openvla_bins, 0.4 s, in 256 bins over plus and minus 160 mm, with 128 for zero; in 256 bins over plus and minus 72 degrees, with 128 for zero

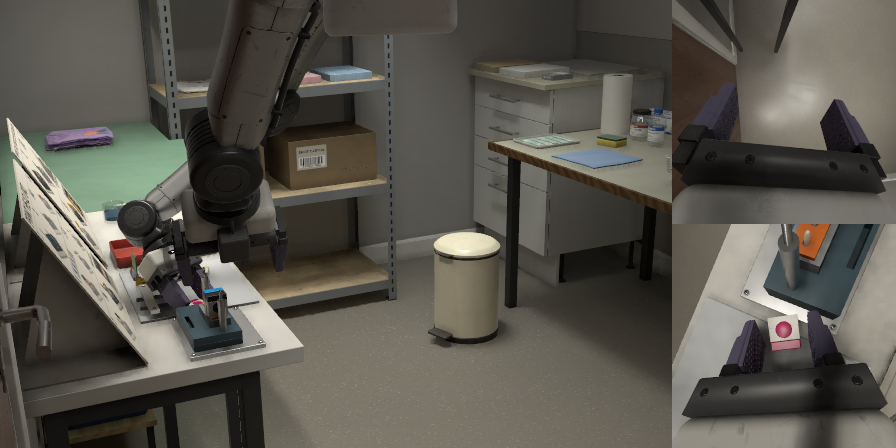R -253 132 1527, 60 76 -24, -61 25 -75, 50. L -119 41 981, -5 64 77, 97 -15 18, 94. Base. Camera 601, -4 -95 -30

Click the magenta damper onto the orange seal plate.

128 128 128 128 128 128 1 128 128 128 128 128 128 255 128 128 128
